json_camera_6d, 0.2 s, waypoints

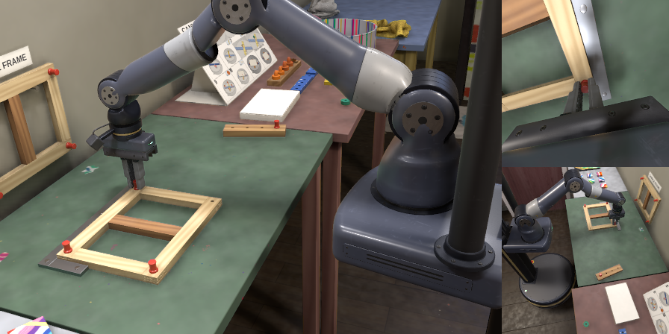R -261 35 1202, 6 88 47, -93 -13 35, 13. Base. Camera 615, -5 -88 -47
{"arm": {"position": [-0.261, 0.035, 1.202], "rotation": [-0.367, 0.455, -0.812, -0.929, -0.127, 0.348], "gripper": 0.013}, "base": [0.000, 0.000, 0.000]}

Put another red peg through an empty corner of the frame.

{"arm": {"position": [-0.261, 0.036, 1.202], "rotation": [-0.361, 0.461, -0.811, -0.931, -0.123, 0.344], "gripper": 0.032}, "base": [0.000, 0.000, 0.000]}
